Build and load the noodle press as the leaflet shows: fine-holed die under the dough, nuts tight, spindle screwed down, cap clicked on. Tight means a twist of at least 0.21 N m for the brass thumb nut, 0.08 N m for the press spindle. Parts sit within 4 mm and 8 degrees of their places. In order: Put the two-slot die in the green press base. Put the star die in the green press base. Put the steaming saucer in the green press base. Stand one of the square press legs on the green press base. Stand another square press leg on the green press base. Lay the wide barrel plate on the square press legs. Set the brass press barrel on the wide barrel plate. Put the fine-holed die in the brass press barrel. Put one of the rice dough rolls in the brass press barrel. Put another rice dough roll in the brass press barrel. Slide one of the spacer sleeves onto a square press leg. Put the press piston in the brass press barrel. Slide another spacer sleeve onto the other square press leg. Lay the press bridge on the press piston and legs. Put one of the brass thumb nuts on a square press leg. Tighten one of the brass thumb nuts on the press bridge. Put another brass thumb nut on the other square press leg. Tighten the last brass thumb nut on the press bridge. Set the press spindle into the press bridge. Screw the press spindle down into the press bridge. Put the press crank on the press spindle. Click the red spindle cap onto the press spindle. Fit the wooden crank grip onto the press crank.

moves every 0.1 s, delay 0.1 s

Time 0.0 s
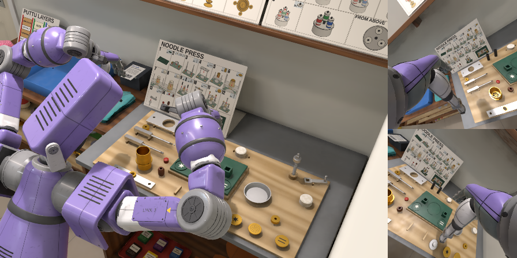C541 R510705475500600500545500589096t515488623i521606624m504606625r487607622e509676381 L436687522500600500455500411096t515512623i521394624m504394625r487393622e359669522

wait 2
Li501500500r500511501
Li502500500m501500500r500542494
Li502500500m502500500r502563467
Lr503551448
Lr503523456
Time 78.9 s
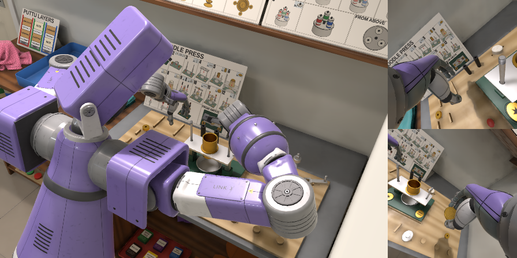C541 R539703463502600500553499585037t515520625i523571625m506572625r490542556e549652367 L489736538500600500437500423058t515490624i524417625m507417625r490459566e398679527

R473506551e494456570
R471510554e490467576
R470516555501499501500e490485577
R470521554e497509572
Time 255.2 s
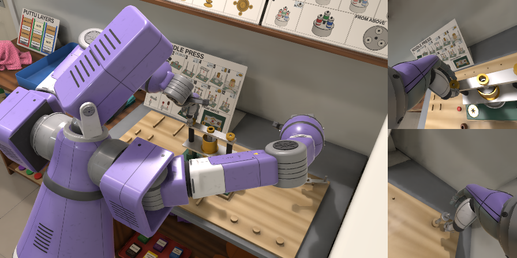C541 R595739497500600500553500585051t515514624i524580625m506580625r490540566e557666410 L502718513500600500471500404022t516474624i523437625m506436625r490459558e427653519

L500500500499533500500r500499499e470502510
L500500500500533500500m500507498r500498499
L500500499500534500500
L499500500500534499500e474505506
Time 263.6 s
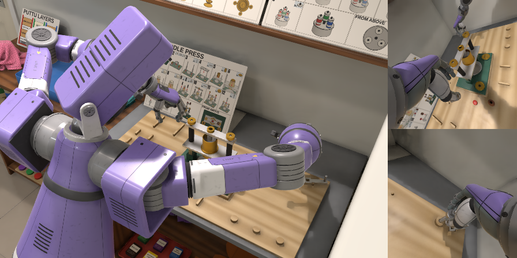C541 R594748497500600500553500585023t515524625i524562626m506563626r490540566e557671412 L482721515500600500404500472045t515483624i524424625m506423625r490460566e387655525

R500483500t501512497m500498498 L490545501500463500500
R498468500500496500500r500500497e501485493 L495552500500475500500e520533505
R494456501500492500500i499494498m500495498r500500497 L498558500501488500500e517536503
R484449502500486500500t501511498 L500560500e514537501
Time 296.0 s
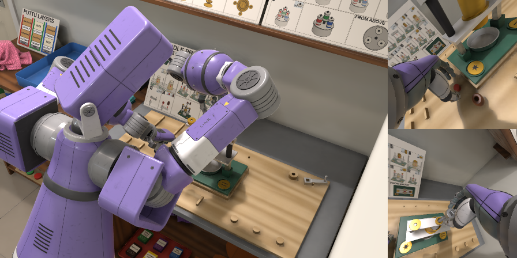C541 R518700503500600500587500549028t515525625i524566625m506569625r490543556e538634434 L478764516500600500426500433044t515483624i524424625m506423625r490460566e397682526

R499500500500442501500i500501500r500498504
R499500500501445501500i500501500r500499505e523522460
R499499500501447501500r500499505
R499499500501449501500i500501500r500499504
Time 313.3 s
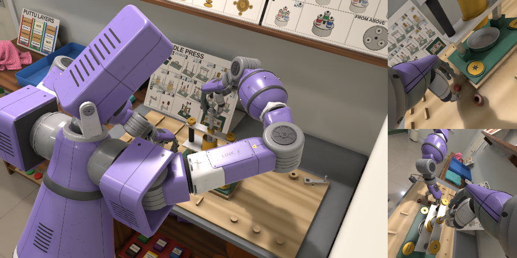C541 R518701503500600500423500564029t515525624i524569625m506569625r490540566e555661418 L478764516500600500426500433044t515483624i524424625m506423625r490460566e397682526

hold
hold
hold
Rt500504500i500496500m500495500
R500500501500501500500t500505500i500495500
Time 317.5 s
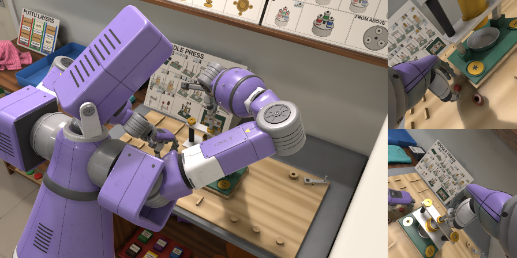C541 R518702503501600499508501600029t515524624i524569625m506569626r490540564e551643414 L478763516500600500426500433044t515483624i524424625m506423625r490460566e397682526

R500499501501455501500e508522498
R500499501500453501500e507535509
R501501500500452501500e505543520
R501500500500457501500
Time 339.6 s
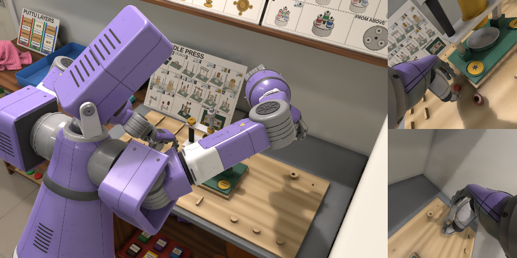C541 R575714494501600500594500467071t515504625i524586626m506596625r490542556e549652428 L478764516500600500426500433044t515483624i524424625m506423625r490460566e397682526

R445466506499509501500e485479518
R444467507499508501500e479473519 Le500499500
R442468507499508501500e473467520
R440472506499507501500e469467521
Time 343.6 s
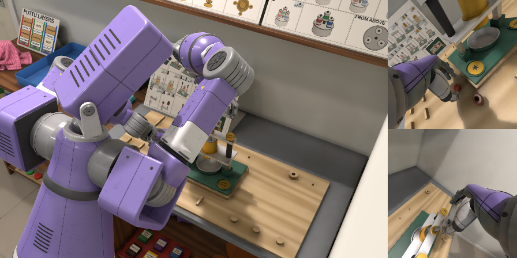C541 R524698500504600495587494451071t515504625i524585626m506595625r490543555e524629448 L478764516500600500426500433044t515483624i524424625m506423625r490460566e397682526

R501497499498500498500
R500500500500500500500
hold
hold
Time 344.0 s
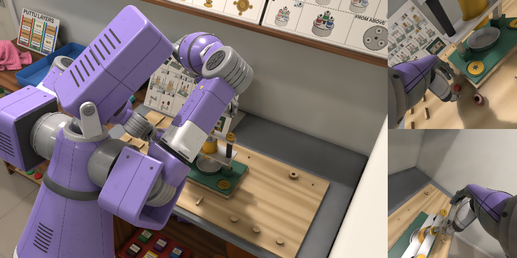C541 R524697500505600494587493452071t515503625i524585626m506595625r490543555e523629448 L478764516500600500426500433044t515483624i524424625m506423625r490460566e397682526

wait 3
R500500499
R500501499
R500503499
R500504499
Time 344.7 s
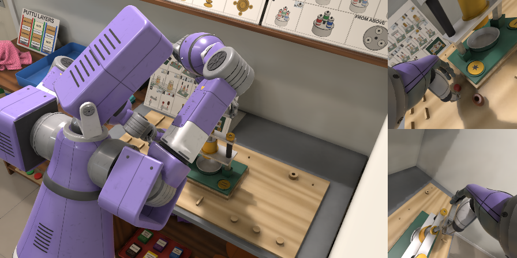C541 R524698500504600495587494452071t515503625i524585626m506595625r490543555e524629448 L478764516500600500426500433044t515483624i524424625m506423625r490460566e397682526

R500505499
hold
hold
R500501500
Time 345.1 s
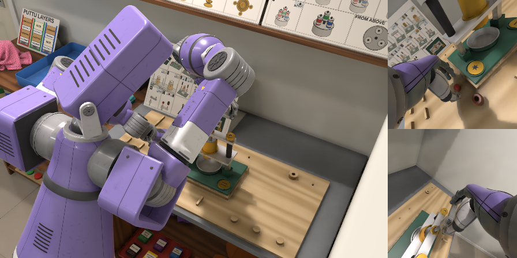C541 R524699500504600495587494452071t515503625i524585626m506595625r490543555e524630448 L478764516500600500426500433044t515483624i524424625m506423625r490460566e397682526

R501499499
R501501499
R500502499
R500503499
Ri498500500m502486500
R501503500
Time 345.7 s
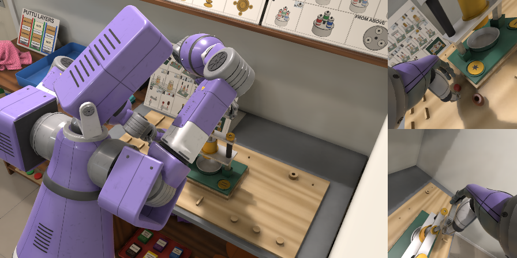C541 R524699500504600495587494452071t515503625i524585626m506595625r490543555e524630448 L478763516500600500426500433044t515483624i524424625m506423625r490460566e397682526

hold
R500501498
hold
R500502499
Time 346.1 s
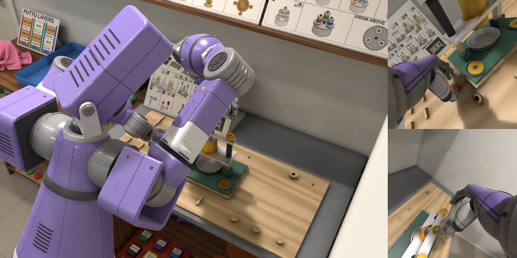C541 R524699500504600495587494452071t515503625i524585626m507595626r490543555e524630448 L478764516500600500426500433044t515483624i524424625m506423625r490460566e397682526

R500503500
hold
R500503499
R500504499500500501500
R501504500501501502500
R501504499501501503500
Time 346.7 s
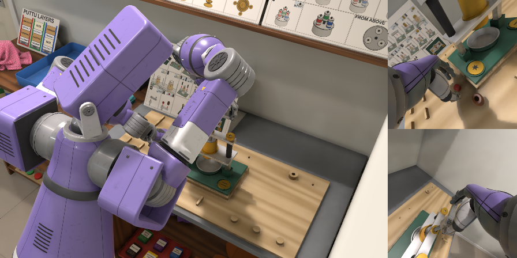C541 R524699500503600495587495452071t515504625i524585626m507595626r490543555e524630448 L478764516500600500426500433044t515483624i524424625m506423625r490460566e397682526

R501504499501501503500
R500503500501501503500
hold
hold
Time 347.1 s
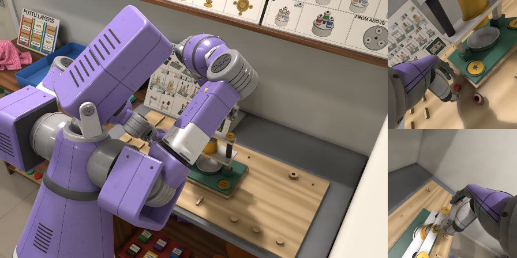C541 R524699500499600497587499450071t514504625i524585626m508595626r490543555e526631447 L478764516500600500426500433044t515483624i524424625m506423625r490460566e397682526

R500503500499499500500
R500502499t502517500m499486499
R499501499500500500500
R500501499
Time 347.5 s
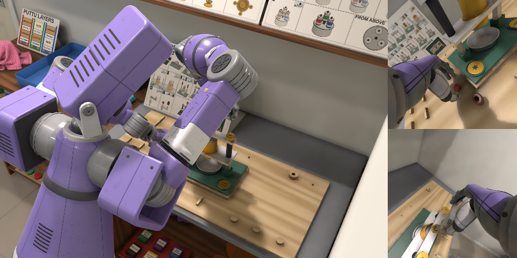C541 R524699500499600497587499451071t515504625i524585626m508595626r490543555e526631447 L478764516500600500426500433044t515483624i524424625m506423625r490460566e397682526

R499500500
hold
R499500501
R500500501
R501500501
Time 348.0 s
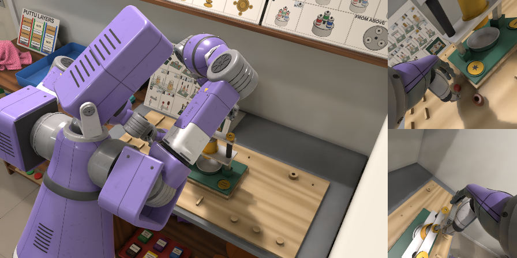C541 R524699500499600497587499451071t515504625i523586626m507596626r490543555e526631447 L478764516500600500426500433044t515483624i524424625m506423625r490460566e397682526

R501502501
R500503500
R500504500
hold
R500503500
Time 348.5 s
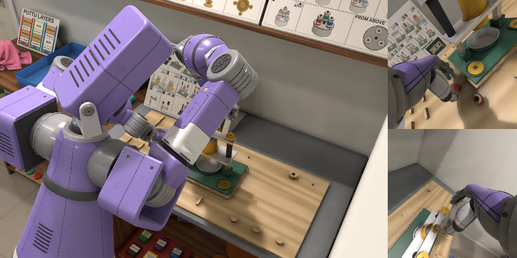C541 R524699501499600497587499451071t514504625i523586626m507596626r490543555e526631447 L478763516500600500426500433044t515483624i524424625m506423625r490460566e397682526

R501502499
hold
R501502500t503517500
hold
R501503500
R501504500
R501503499
R501502498
R501502499
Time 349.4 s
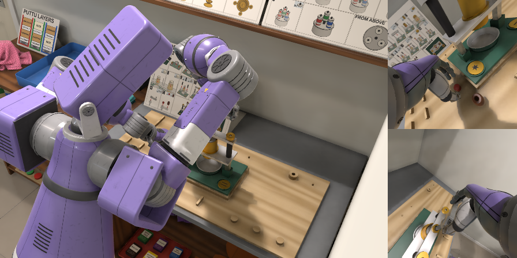C541 R524699500499600497587499451071t515504625i523585626m507595625r490543555e526631447 L478763516500600500426500433044t515483624i524424625m506423625r490460566e397682526

hold
R501503500
R501504500
hold
R501503498
R500502498
R500502499
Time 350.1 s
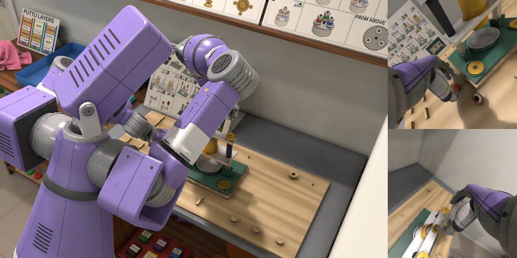C541 R524699500499600497587499451071t515504625i523585626m507595625r490543555e526631447 L478763516500600500426500433044t515483624i524424625m506423625r490460566e397682526

R500503500
hold
R500504500
R500504499
R500503498
R499502500
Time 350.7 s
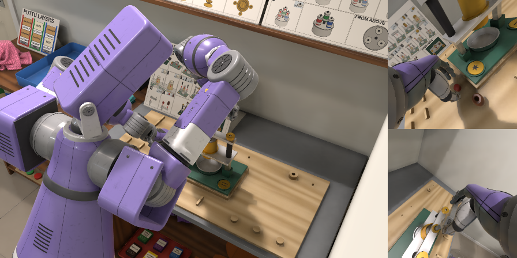C541 R524699500499600497587499451071t515504625i523585626m507595625r490543555e526631447 L478763516500600500426500433044t515483624i524424625m506423625r490460566e397682526

hold
R499503500i500499500m499485500
R500504500
hold
R499504499
R499503499
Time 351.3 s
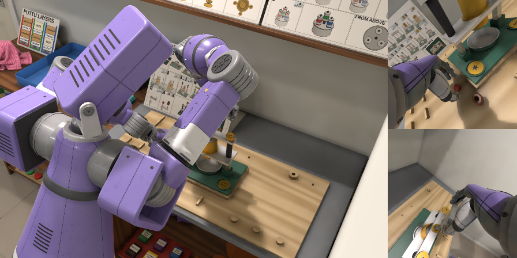C541 R524699500499600497587499451071t515504625i524585626m506596625r490543555e526631447 L478763516500600500426500433044t515483624i524424625m506423625r490460566e397682526

R499502500
R500503500
R500503500
hold
R500504500
hold
R499502500
hold
R500503501t501515500
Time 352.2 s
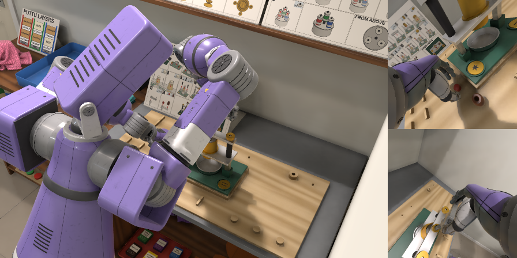C541 R524699500499600497587499451071t515505625i524585626m506596626r490543555e526631447 L478764516500600500426500433044t515483624i524424625m506423625r490460566e397682526

hold
R500504500
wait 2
R500503501
R500502501
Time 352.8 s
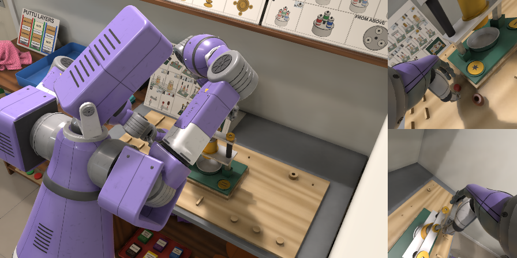C541 R524699501499600497587499451071t515505625i524585626m506596626r490543555e526631447 L478763516500600500426500433044t515483624i524424625m506423625r490460566e397682526

hold
R501501501
hold
R501501500
R502500500
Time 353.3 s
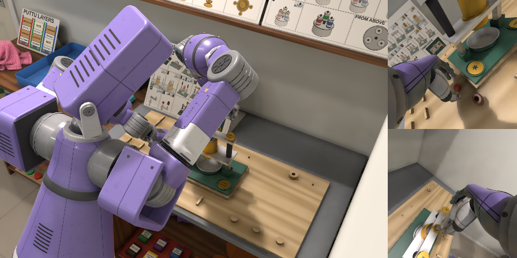C541 R524699501499600497587499451071t514505625i524585626m506596626r490543555e526631447 L478763516500600500426500433044t515483624i524424625m506423625r490460566e397682526

R502501499
R502502500
R502503500
Rt503517500
R501503499
R502503499
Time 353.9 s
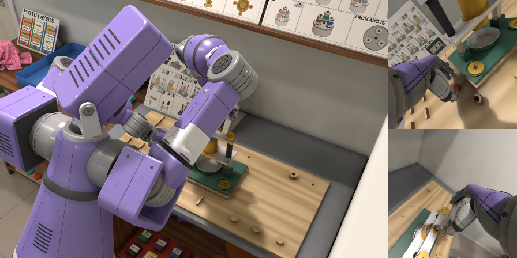C541 R524699501499600497587499451071t514504625i524584626m506595626r490543555e526631447 L478763516500600500426500433044t515483624i524424625m506423625r490460566e397682526

R503501498
hold
hold
R502500498
R502501498
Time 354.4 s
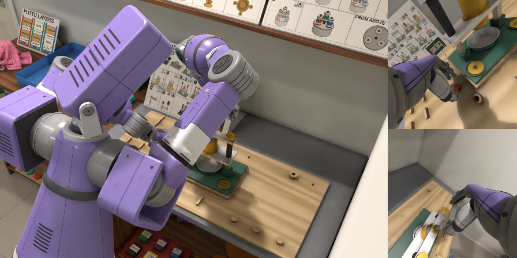C541 R524699500499600497587499451071t515503625i524584626m506594626r490543555e527631447 L478764516500600500426500433044t515483624i524424625m506423625r490460566e397682526

R501502499
R500503499
hold
R501504499
R502503499
R501502497
hold
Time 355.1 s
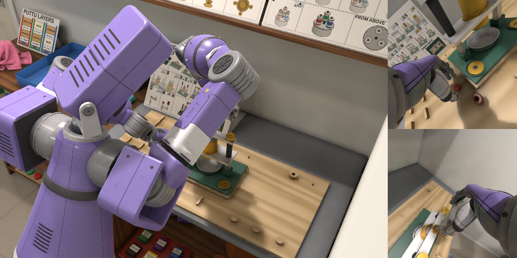C541 R524699500499600497587499451072t515502625i524584626m506594626r490543555e527631446 L478763516500600500426500433044t515483624i524424625m506423625r490460566e397682526

R501501497
R501500498
R501501499t500518500i499501500m500488500
R500502500
R500503499
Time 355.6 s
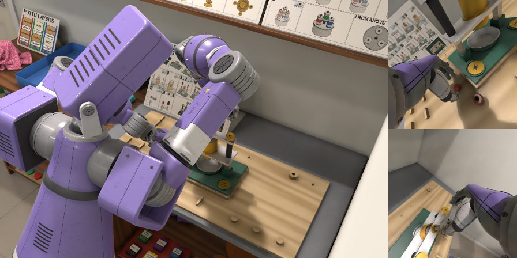C541 R524699500499600497587499451072t516502625i524584626m506594626r490543555e527631446 L478764516500600500426500433044t515483624i524424625m506423625r490460566e397682526

hold
R501504499
R500503498
R499501497
R500502499
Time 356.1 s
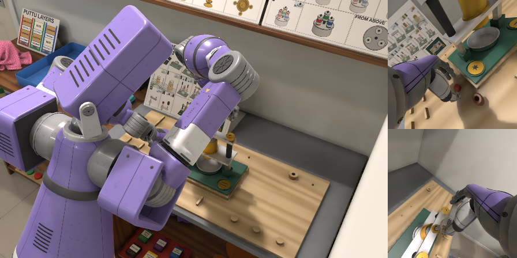C541 R524699500499600497587499451072t515503625i524585626m507594626r490543555e527631446 L478764516500600500426500433044t515483624i524424625m506423625r490460566e397682526

R501503500
hold
R500504499
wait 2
R499503499
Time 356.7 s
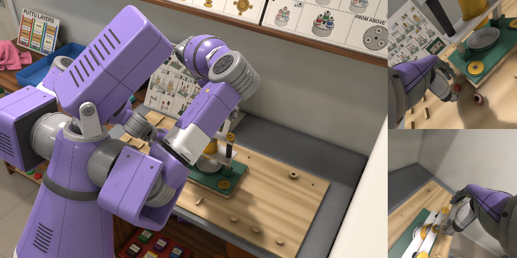C541 R524699500499600497587499451072t515503625i524585626m507595626r490543555e527631446 L478764516500600500426500433044t515483624i524424625m506423625r490460566e397682526

R499502499
R499503499
hold
R499503500
hold
R499503499m499486499
R497502499
hold
R497501500
R497500501
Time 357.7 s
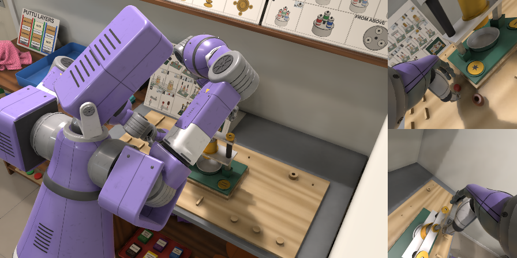C541 R523699500499600497587499451071t515505625i524586626m506596626r490543555e527631447 L478764516500600500426500433044t515483624i524424625m506423625r490460566e397682526

hold
R498500501
hold
R498501500
R499503500
R499504500
R499504500
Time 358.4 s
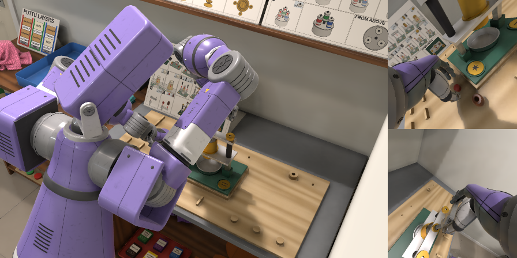C541 R523699500499600497587499451071t515506625i524586626m506597626r490543555e526631447 L478763516500600500426500433044t515483624i524424625m506423625r490460566e397682526

hold
R498503501
R499502502
R499502502
R499501502
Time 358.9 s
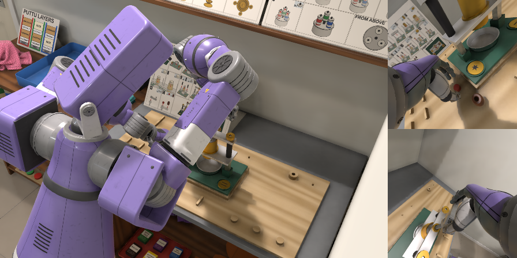C541 R523699501499600497587499451071t515506625i524586626m506597626r490543555e526632447 L478764516500600500426500433044t515483624i524424625m506423625r490460566e397682526

R500501502
hold
R500500502
hold
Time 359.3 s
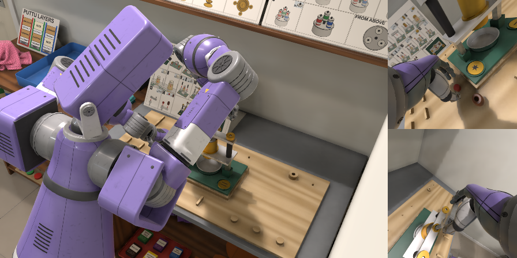C541 R524699501499600497587499451071t514506625i523586626m506597626r490543555e526632448 L478763516500600500426500433044t515483624i524424625m506423625r490460566e397682526

R501502501
hold
R500503500t502514499m501482499
hold
R501503500
Ri500499500m500484500
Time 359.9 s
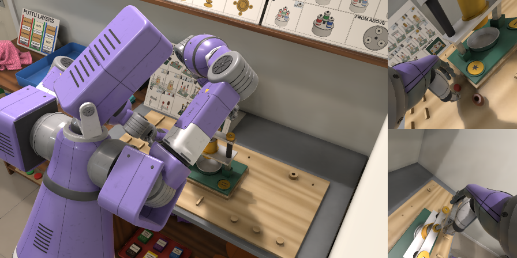C541 R524699501499600497587499451071t514505624i523586626m506597626r490543555e526632448 L478763516500600500426500433044t515483624i524424625m506423625r490460566e397682526

R501501500m500483500
hold
R501502500
R500503500
hold
R500504501
R502503500
R502502499
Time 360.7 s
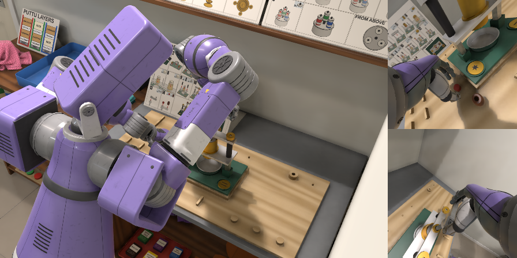C541 R524700501499600497587499451071t514504624i524585626m506596626r490543555e527632447 L478763516500600500426500433044t515483624i524424625m506423625r490460566e397682526

R501502499t503516500m500484499
R500502500
R500503500
hold
hold
R500500500500500500500
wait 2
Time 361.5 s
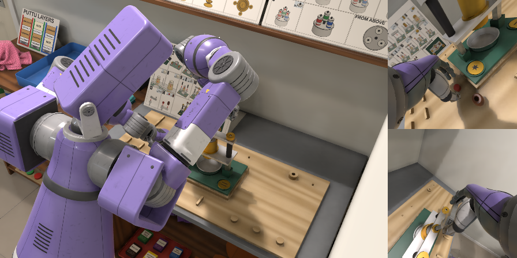C541 R524699501499600497587499452071t515504624i524585626m506595626r490543555e527632447 L478764516500600500426500433044t515483624i524424625m506423625r490460566e397682526

hold
R500500500500500500500
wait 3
R500502500500501500500t502515500m500486499 L500503500t500499500i500501500m500502500
R501503501500502500500t501507500m500494500 L499505500t500495500i500505500m500505500
R501503501t500499500m500500501 L499508500m500505500
